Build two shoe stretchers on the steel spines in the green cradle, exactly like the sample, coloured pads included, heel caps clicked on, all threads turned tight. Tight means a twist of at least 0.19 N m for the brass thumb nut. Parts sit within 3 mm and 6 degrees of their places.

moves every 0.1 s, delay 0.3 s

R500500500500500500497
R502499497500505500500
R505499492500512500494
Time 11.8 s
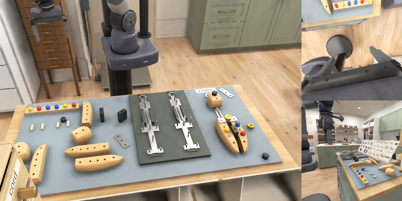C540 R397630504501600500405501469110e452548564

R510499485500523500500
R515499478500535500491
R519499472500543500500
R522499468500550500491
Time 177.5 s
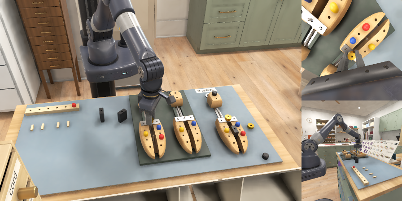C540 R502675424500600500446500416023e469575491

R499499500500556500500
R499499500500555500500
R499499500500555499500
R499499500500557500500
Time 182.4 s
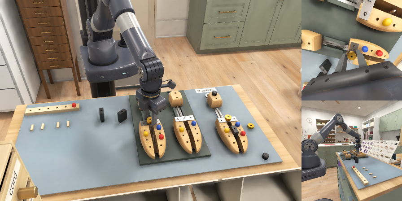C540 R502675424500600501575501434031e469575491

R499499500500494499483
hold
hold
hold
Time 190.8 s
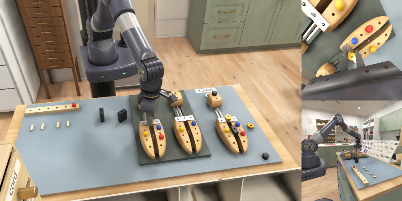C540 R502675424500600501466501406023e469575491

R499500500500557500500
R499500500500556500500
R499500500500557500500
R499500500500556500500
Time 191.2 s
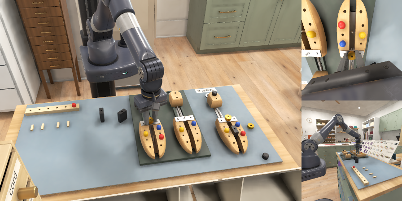C540 R502675424500600501404500473023e469575491

R499500500500557500500
R499500500500557500500
R499500500500556500500
R499500500500556500500
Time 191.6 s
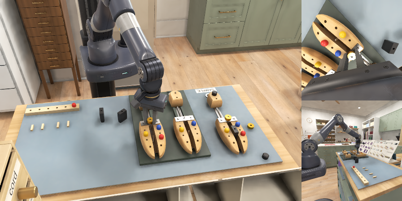C540 R502675424500600501416499555023e469575491

R499500500500557500500
R499500501500556500500
R499500501500556500500
R499500501500557500500
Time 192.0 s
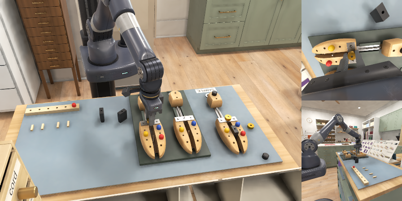C540 R502675424500600501475499597023e469575491

R499500501500553500500
R499500500500533500500
hold
hold
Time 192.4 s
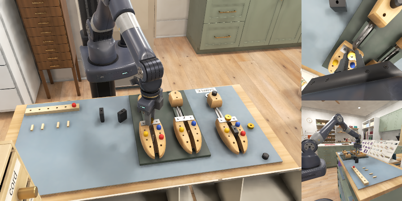C540 R502675424500600501556499583023e469575491

R499500500500500500500
hold
R499500500500500500510
R499500500500500500508
hold
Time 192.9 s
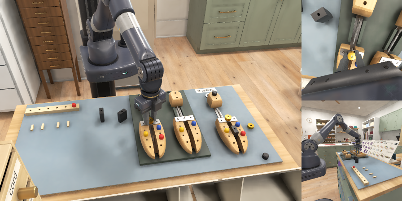C540 R502675424500600501578500563023e469575491

hold
R499499501500495500500
R499499501500476500500
R499499501500455500500
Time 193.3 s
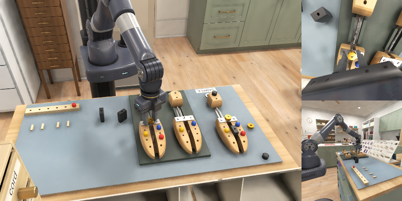C540 R502676424500600501578500563031e469575491

R499499500500446500500
R499499500500443500500
R499499500500443500500
R499499501500443499500
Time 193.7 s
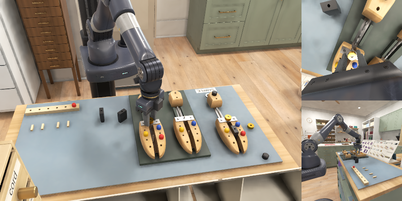C540 R502676424500600501552499586031e469575491

R499499501500442499500
R499499500500443500500
R500499500500444500500
R500499501500444500500
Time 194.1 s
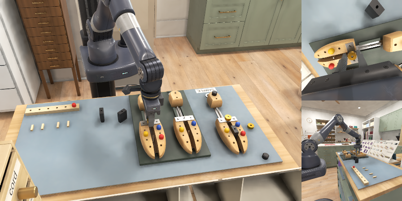C540 R502676424500600501469499595031e469575491

R500499501500444500500
R500499501500443500500
R500499501500443500500
R499499501500443500500
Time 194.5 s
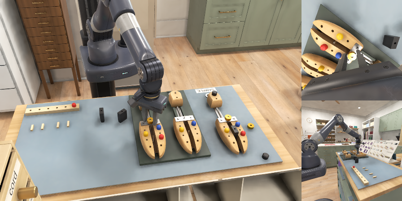C540 R502676424500600501404499529031e469575491

R499499501500443500500
R499499501500443500500
R499499502500443500500
R499499502500442500500
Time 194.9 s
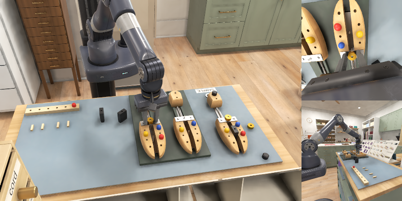C540 R502675424500600501416500446031e469575491

R499499501500443500500
R499500501500443499500
R499500501500444499500
R499499501499447500500
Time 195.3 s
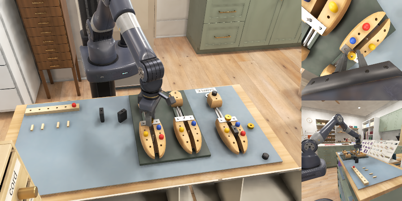C540 R502675424500600501475501403031e469575491

R499498501499466500500
R499499501500488500483
hold
hold
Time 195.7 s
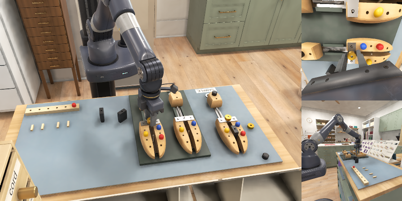C540 R502676424500600501555500416031e469575491

hold
R499499501500504500500
R499499501500522500500
R499499501500542500500
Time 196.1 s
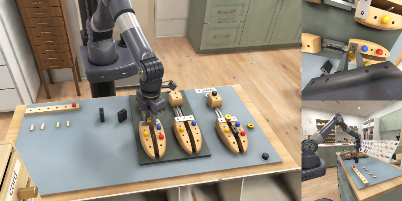C540 R502675424500600501563500423023e469575491

R499499501500551500500
R499499500500552500500
R499499500500554500500
R499499500500554500500
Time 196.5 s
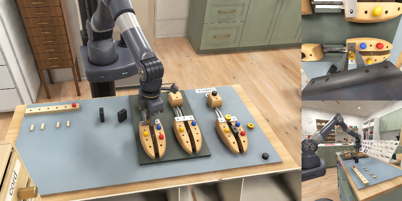C540 R502675424500600500535500406023e469575491

R499499500500553500500
R499499500500554500500
R499499500500552500500
R499499500500552500500
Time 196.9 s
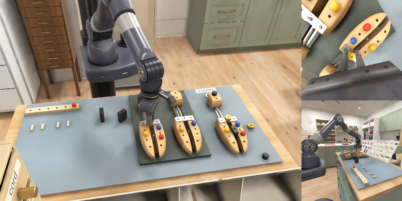C540 R502676424500600500458500409023e469575491

R499499500500553500500
R499499500500553500500
R499499500500554499500
R499499500500553499500
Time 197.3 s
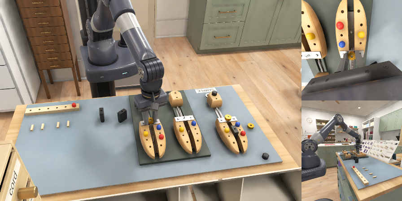C540 R502676424499600500405500467023e469575491

R499499500500553500500
R499499500500553500500
R499499500500553500500
R498499500500554500500
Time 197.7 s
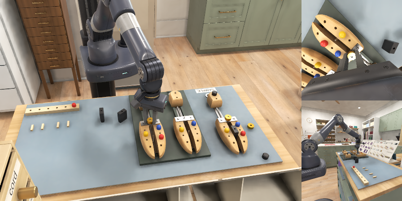C540 R502676424499600501416499553023e469575491

R498499500499554500500
R499499500499550500500
R499499500500533500500
hold
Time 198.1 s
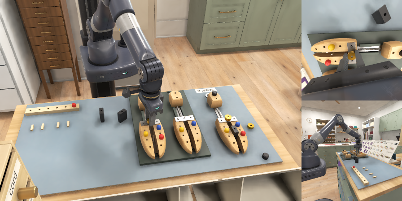C540 R502676424500600501478499598023e469575491

hold
hold
R499499500499502499510
R499499500499502499507
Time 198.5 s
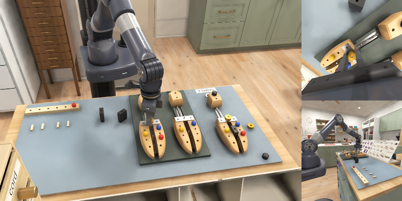C540 R501676424499600501515499599024e469575491

R499499501500501500500
hold
R499494501
R499484501
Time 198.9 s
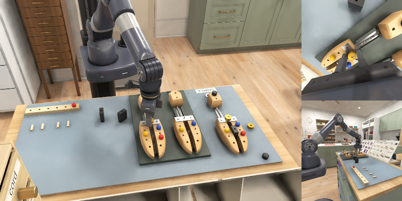C540 R501676424500600501517499599031e469575491

R499476501
R499474501
R499479501
R499490501
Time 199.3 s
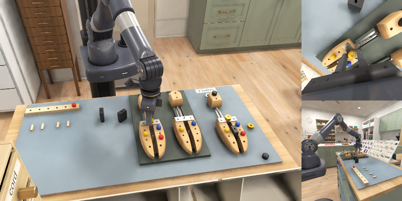C540 R501671424500600501517499599031e468573492

hold
hold
hold
B500501500
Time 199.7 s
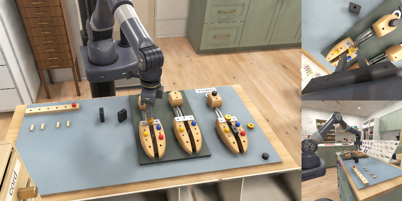C540 R501665424500600501517499599031e467571494

B501505500
B502513500
B504524500
B506534500
B507542500
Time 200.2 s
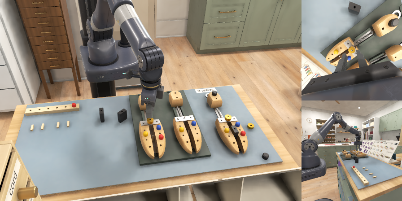C540 R502665424500600501517499599031e468571494

B508549500
B509555500
B510560500
B511563501
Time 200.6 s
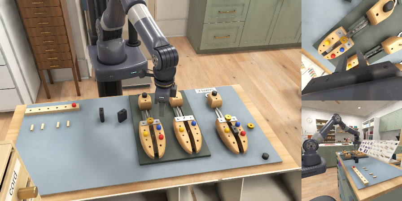C540 R516665426500600501517499599031e482571496

B512567501
B511567500
B511566500
B511565500
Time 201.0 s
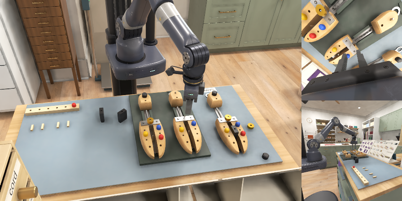C540 R546665431500600501517499599031e515571502

B511562500
B510556500
B508550501
B507543501
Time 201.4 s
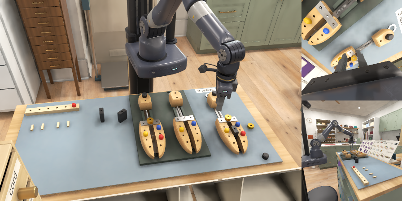C540 R575665436500600501517499599031e543571506

B506533500
B504524500
B502515500
hold
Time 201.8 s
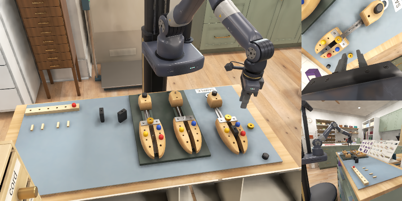C540 R594665439500600501517499599031e559571509

hold
hold
hold
hold
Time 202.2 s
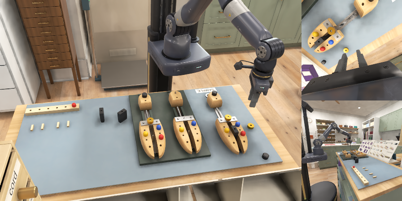C540 R601665440500600501517499599031e566571510

hold
R499499501500499500500
R499499500500491500500
R500498499500481500503
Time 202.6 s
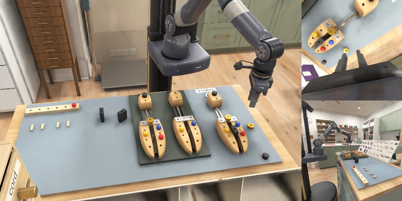C540 R601665440500600501517499599031e566571510

R500498497500468500500
R501498495500456500504
R501499494500449500500
R501499495500447500500
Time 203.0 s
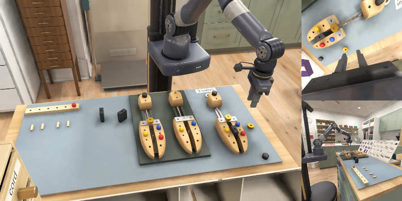C540 R601664440500600501497499600034e566572510

R501500495500445499500
R501501495500445499503
R501503495499445500500
R501504495499445500500
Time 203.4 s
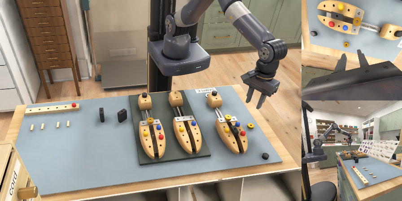C540 R602664437499600501428499570036e567573508

R501506495500445500500
R501508495500446500503
R501512495500446500500
R501515495500447500500
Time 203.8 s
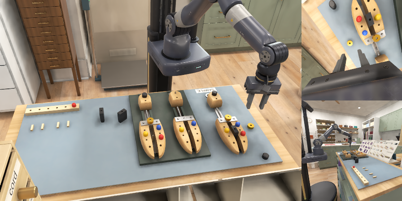C540 R602666435500600500400500494039e568575506

R501520495500452500500
R500524496500458500500
R500522498499473500500
R500517500499486500500
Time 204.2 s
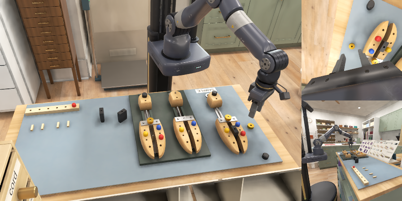C540 R603672432500600501434501424042e569579503

R500509501
hold
R499499500500500499500
hold
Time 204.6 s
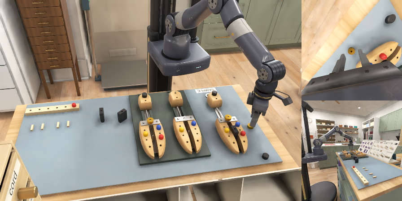C540 R604681431500600500465500406042e571584500

R499499501500500500500
R499499501
R499500501
R499506501
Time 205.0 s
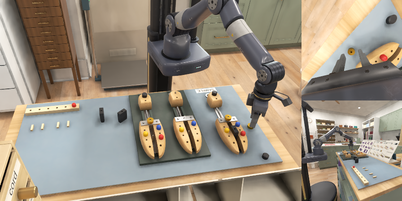C540 R604682431500600500465500406042e571584500

R499513501
R499516501
R499515501
R499509501
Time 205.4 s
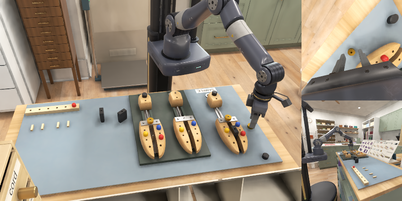C540 R603684431500600500465500406042e571585499

hold
hold
R499499501500500500473
hold
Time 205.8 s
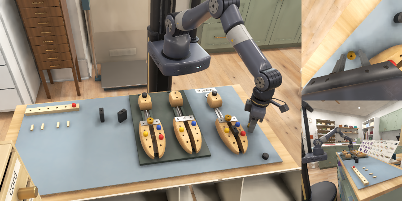C540 R603689431500600500465500406042e571587498

hold
hold
hold
hold
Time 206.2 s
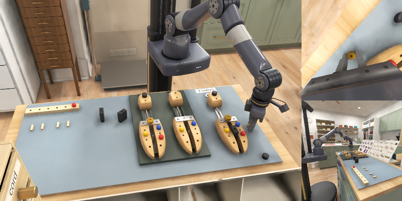C540 R603689431500600501465500406025e572587498

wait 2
R499488501
R496476501500498500500
R488463501500493500500
R477455500500487500500
R464455500500479500500
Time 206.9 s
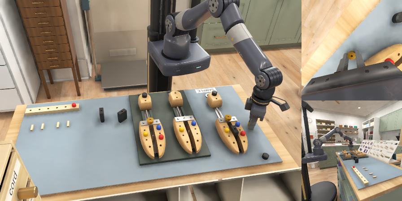C540 R603684431500600500466500406024e571585499

R452461500500472500500
R443470499500466500500
R439480499500463501500
R436490499500461501500
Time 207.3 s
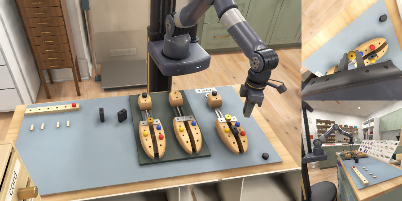C540 R592668431500600500490500401024e564577503

R435496499500460500500
R436499499500460500500
R438502500500461501500
R445510500500466501500
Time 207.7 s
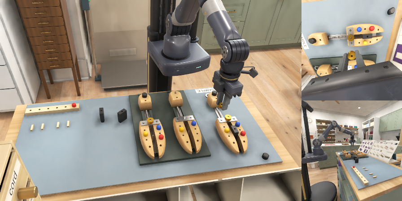C540 R562661430501600501550500413024e548568508

R456518500500472500500
R474521500499483500500
R488518500499492501500
R496510501
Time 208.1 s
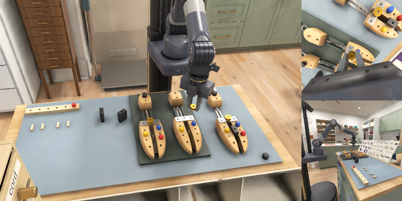C540 R538665430501600501586500449024e538568506

R499502501500499500500
R500499501
hold
hold
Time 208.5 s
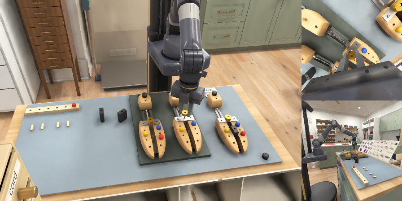C540 R535670430500600500589500455024e537570505

hold
hold
R501499501
hold
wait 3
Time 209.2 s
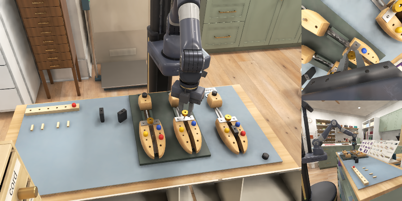C540 R535670430500600500589500455024e537570505

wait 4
R499501501
R499503501
R500505501
R500506501
R500507501
R500506501
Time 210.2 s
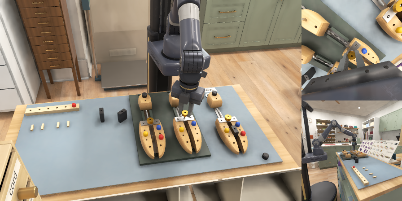C540 R535671430500600500589500455024e537570504

R500503501
hold
hold
R500500501500524500500
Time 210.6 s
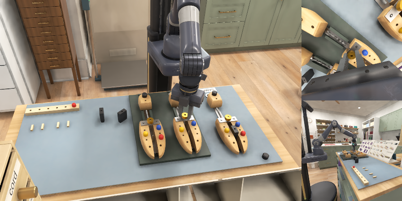C540 R535674430500600500589500455024e537571503

R500500502500548500500
R500500502500557500500
R500500502500557500500
R500500501500557500500
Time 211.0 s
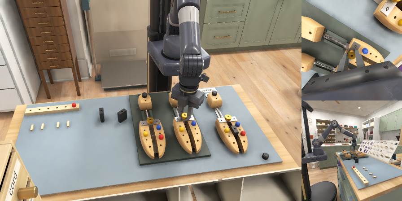C540 R535674430500600500576500435023e537571503

R500500501500557500500
R501500501500557500500
R501500501500558500500
R501500501500558500500
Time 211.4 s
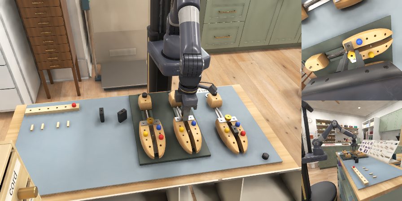C540 R535674430500600500500500400023e537571503

R501500501500557500500
R501500500500557499500
R501500500500557499500
R501500500500558500500
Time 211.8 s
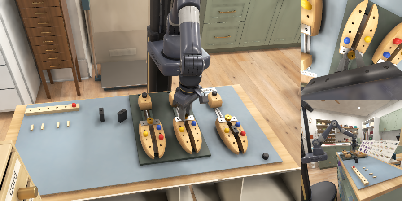C540 R535674431499600501424500436023e537571503

R501500500500558499500
R500500500500559499500
R500500500500558500500
R500500500499557500500
